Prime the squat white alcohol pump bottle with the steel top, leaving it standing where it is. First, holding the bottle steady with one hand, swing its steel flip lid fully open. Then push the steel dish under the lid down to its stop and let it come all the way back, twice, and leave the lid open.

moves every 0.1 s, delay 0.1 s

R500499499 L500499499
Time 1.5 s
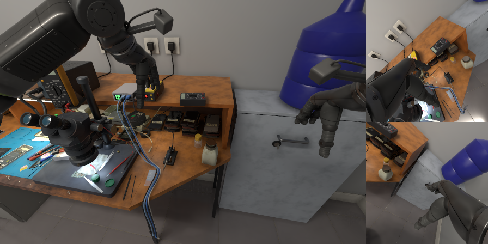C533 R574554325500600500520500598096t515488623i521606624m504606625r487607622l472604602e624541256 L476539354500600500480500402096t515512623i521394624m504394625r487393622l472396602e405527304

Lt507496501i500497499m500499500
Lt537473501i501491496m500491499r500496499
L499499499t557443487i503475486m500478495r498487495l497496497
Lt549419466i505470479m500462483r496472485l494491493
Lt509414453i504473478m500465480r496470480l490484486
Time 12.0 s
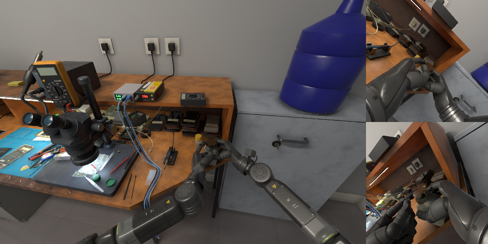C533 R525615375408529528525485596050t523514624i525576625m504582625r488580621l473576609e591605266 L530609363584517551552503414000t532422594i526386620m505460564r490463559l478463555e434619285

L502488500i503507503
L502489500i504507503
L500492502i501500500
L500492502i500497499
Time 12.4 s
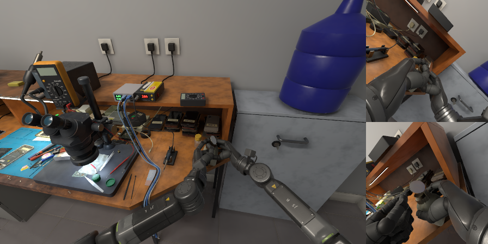C533 R525615376409529528525485596050t523514624i525576625m504582625r488580621l473576609e591605267 L530604362585517551551503414000t532422594i529393623m505460564r490463559l478463555e434617286

L500492501
hold
hold
hold
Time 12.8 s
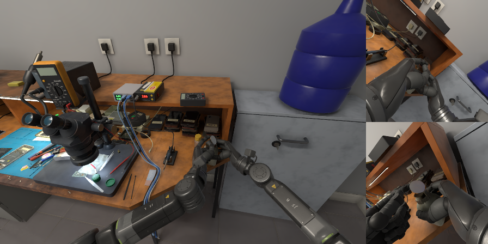C533 R525615376409529528525485596050t523514624i525576625m504582625r488580621l473576609e591605267 L530602362585517551551504414000t532422594i528390622m505460564r490463559l478463555e434617287

hold
hold
L499501502
hold
hold
L500501501
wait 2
L504498498496504506500
L508496495493508513500e492479523
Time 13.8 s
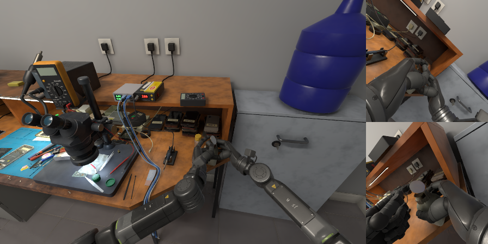C533 R525615376409529528525485596050t523514624i525576625m504582625r488580621l473576609e591605267 L530602362585518550551504414000t532422594i528390622m505460564r490463559l478463555e434616288

L509493494491510517500
L509494495490510517500
L508494496490509517500
L506495496491509517500
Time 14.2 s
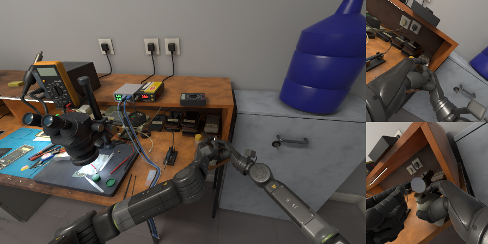C533 R525615376409529528525485596050t523514624i525576625m504582625r488580621l473576609e591605267 L533601359584538538540503408000t532422594i528390622m505460564r490463559l478463555e432608296

L504496497491509517500
L503497499491509517500
L501496500491508517500i501499499
L501496500491509517500e507470520
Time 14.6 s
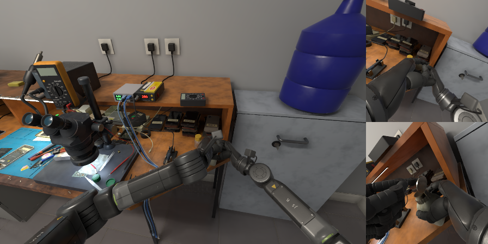C533 R525615376409529528525485596050t523514624i525576625m504582625r488580621l473576609e591605267 L535600357576561522528500404000t532422594i528389621m505460564r490463559l478463555e433598305

L500495501490509517500i501502500
L497494503490509517500i501505502
L492494504490509517500
L488494505491509517500
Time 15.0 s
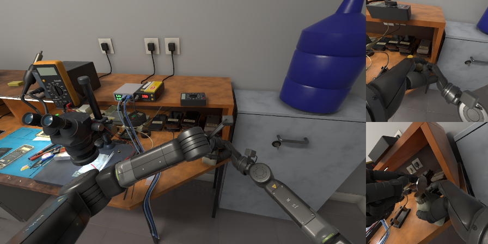C533 R525615375409529528525485596050t523514624i525576625m504582625r488580621l473576609e591605266 L533598357559581504517492402000t532422594i529387620m505460564r490463559l478463555e437584313

L486495506491509517500i500505502
L488496507491509517500i500501500
R500517499 L490497507490509517500
R500516499 L492497507491509517500i500498499
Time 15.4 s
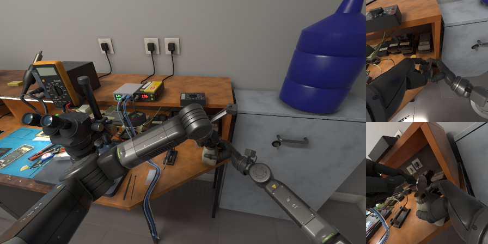C533 R525615375409529528525485596050t523514624i525576625m504582625r488580621l473576609e591605266 L527596358541591489509484402000t532422594i529392622m505460564r490463559l478463555e439576316

R500515499 L494498507491508517500
R500514499 L496499506491508517500
L498499505491508517500
R500513499 L499501505492508516500
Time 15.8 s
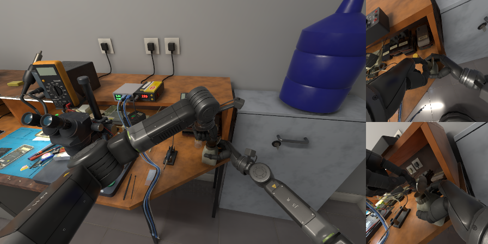C533 R524615375409529528525485596050t523514624i525576625m504582625r488580621l473576609e591605266 L524596359513595472502472404000t532422594i529390621m505460564r490463559l478463555e450565318

R500512498 L500505503495505510500
R500511498 L499511501498502504500
R499510499 L499513499
L499512498
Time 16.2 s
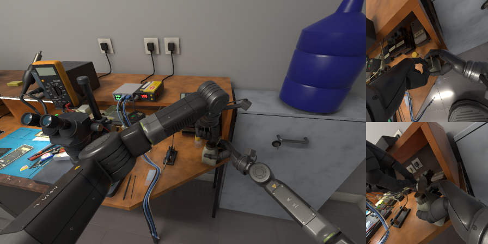C533 R524615375409529528525486596050t522514624i525576625m504582625r488580621l473576609e592604266 L523598360500594466500466406000t532422594i529391621m505460564r490463559l478463555e454564318

R500509499 L499514497i499500500
R500509499497500499500 L499515498i500501501
R500508499 L499515498
R500507499
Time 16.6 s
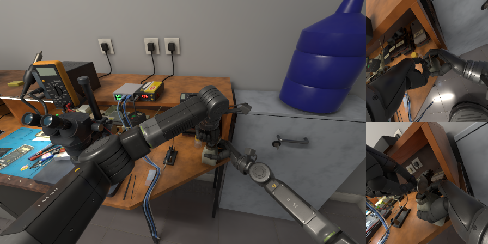C533 R525615375409530528525486596050t521514624i524576625m504583625r488580622l472576609e592603267 L524599360501595469499469405000t532422594i528390621m505460564r490463559l478463555e453565318

L498510500
L498505501
Rt499536490 L498499502
L498493502i501499500e504490501
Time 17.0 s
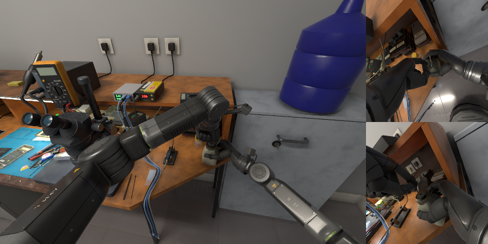C533 R524615375409530528525487596050t521514624i524576625m504583625r488580622l472577609e593603267 L523599360501595470499470405000t532422594i528391622m505460564r490463559l478463555e454564318

L499490501
L499489500
hold
L499499499
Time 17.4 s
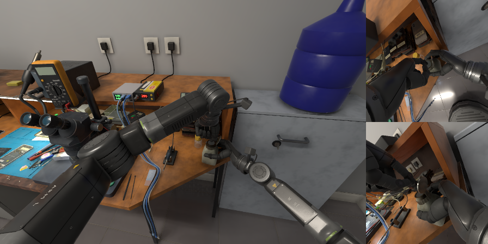C533 R524614375409530528525487596050t521514624i524576625m504582625r488580622l472576609e593602266 L523595360500594466500466406000t532422594i529390622m505460564r490463559l478463555e454561318

L500507499
L500512499
L500514498
L499512498i500499499
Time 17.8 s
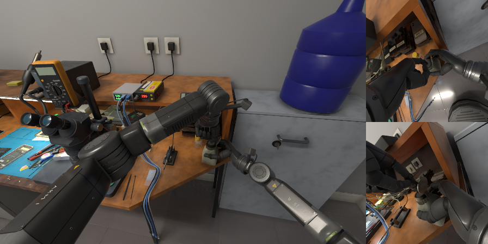C533 R524615375409530528525487596050t521514624i524576625m504583625r488580622l472576609e593602267 L523597360500594466500466406000t532422594i529391622m505460564r490463559l478463555e454563318

L499515497
L499516497
L498515498
L498515498
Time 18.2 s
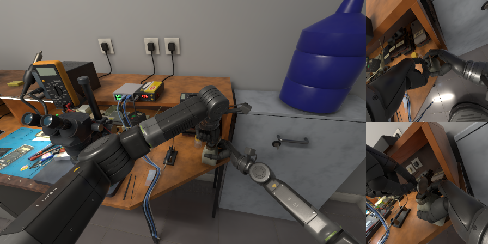C533 R525615375409530528525486596050t521514624i524576625m504583625r488580622l472577609e593603267 L524599360501595470499470405000t532422594i528390621m505460564r490463559l478463555e453565318

Li502500500
hold
Li502500501
Li502501501
